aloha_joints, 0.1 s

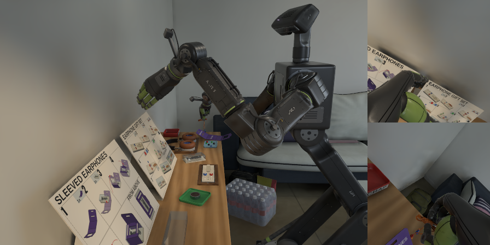R joints 27 33 19 76 -9 -84 44, 477 -624 101, 2 -4 -100, 28 -96 5, 3, tips 18 33 107, 18 58 108, 7 44 64, -10 42 57, -22 41 52. L joints 59 53 -15 97 75 -86 86, 553 288 433, 26 -84 -48, -81 -46 36, 96, tips 15 12 123, 21 -106 124, 4 -106 125, -13 -107 122, -28 -104 102. Torso joints 424. Base. Camera 310 1217 567, 15 -96 -25, -99 -15 -3
[1.026, 0.917, -0.259, 1.701, 1.315, -1.504, 1.497, 1.00, 0.015, 0.012, 0.123, 0.021, -0.106, 0.124, 0.004, -0.106, 0.125, -0.013, -0.107, 0.122, -0.028, -0.104, 0.102, 0.478, 0.569, 0.325, 1.321, -0.154, -1.469, 0.769, 0.03, 0.018, 0.033, 0.107, 0.018, 0.058, 0.108, 0.007, 0.044, 0.064, -0.010, 0.042, 0.057, -0.022, 0.041, 0.052, 0.424, 0.000, 0.000, 0.000]

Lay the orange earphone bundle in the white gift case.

[1.027, 0.917, -0.259, 1.700, 1.315, -1.504, 1.497, 1.00, 0.015, 0.012, 0.123, 0.021, -0.106, 0.124, 0.004, -0.106, 0.125, -0.013, -0.107, 0.122, -0.028, -0.104, 0.102, 0.478, 0.590, 0.319, 1.445, -0.163, -1.554, 0.752, 0.00, 0.018, 0.036, 0.105, 0.019, 0.053, 0.106, 0.007, 0.044, 0.064, -0.010, 0.041, 0.057, -0.022, 0.041, 0.052, 0.424, 0.000, 0.000, 0.000]
